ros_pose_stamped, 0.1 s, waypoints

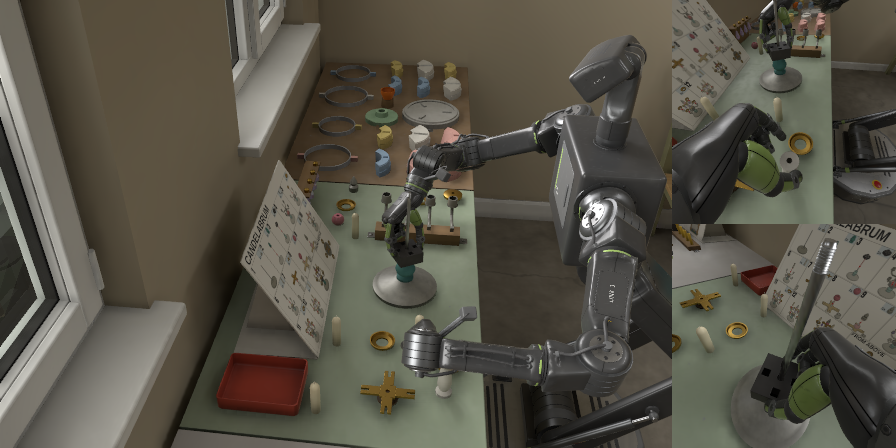R 447 57 121, -22 38 -90, 87 49 0, 37, tips 14 10 124, 14 78 125, 6 45 63, -10 42 56, -22 42 51. L 350 387 114, -47 -28 -84, -50 87 -1, 30, tips 15 -16 124, 15 -77 125, 6 -43 74, -10 -41 66, -21 -39 59. Base. Camera 418 1376 1106, 12 -81 -57, -99 -14 -2
right_pose: {position: {x: 0.4475, y: 0.0565, z: 0.1209}, orientation: {x: -0.492, y: -0.841, z: -0.114, w: 0.194}}
right_gripper: {position: 0.0367}
right_thumb: {thumb_x: 0.0143, thumb_y: 0.0097, thumb_z: 0.1243}
right_index: {index_x: 0.0142, index_y: 0.0782, index_z: 0.1251}
right_middle: {middle_x: 0.0061, middle_y: 0.0446, middle_z: 0.0630}
right_ring: {ring_x: -0.0104, ring_y: 0.0425, ring_z: 0.0561}
right_little: {little_x: -0.0220, little_y: 0.0419, little_z: 0.0511}
left_pose: {position: {x: 0.3497, y: 0.3870, z: 0.1144}, orientation: {x: 0.247, y: -0.927, z: 0.077, w: 0.273}}
left_gripper: {position: 0.0296}
left_thumb: {thumb_x: 0.0153, thumb_y: -0.0158, thumb_z: 0.1242}
left_index: {index_x: 0.0146, index_y: -0.0775, index_z: 0.1254}
left_middle: {middle_x: 0.0064, middle_y: -0.0434, middle_z: 0.0742}
left_ring: {ring_x: -0.0099, ring_y: -0.0406, ring_z: 0.0657}
left_little: {little_x: -0.0210, little_y: -0.0393, little_z: 0.0593}
base: {forward: 0.0000, left: 0.0000, turn_left: 0.000}

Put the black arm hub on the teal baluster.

right_pose: {position: {x: 0.4482, y: 0.0567, z: 0.1231}, orientation: {x: -0.488, y: -0.843, z: -0.114, w: 0.194}}
right_gripper: {position: 0.0403}
right_thumb: {thumb_x: 0.0140, thumb_y: 0.0064, thumb_z: 0.1244}
right_index: {index_x: 0.0142, index_y: 0.0815, index_z: 0.1252}
right_middle: {middle_x: 0.0060, middle_y: 0.0446, middle_z: 0.0629}
right_ring: {ring_x: -0.0106, ring_y: 0.0426, ring_z: 0.0558}
right_little: {little_x: -0.0213, little_y: 0.0410, little_z: 0.0510}
left_pose: {position: {x: 0.3498, y: 0.3869, z: 0.1143}, orientation: {x: 0.247, y: -0.927, z: 0.077, w: 0.273}}
left_gripper: {position: 0.0294}
left_thumb: {thumb_x: 0.0146, thumb_y: -0.0147, thumb_z: 0.1243}
left_index: {index_x: 0.0145, index_y: -0.0778, index_z: 0.1253}
left_middle: {middle_x: 0.0064, middle_y: -0.0434, middle_z: 0.0743}
left_ring: {ring_x: -0.0099, ring_y: -0.0405, ring_z: 0.0655}
left_little: {little_x: -0.0206, little_y: -0.0393, little_z: 0.0594}
base: {forward: -0.0008, left: 0.0003, turn_left: 0.000}
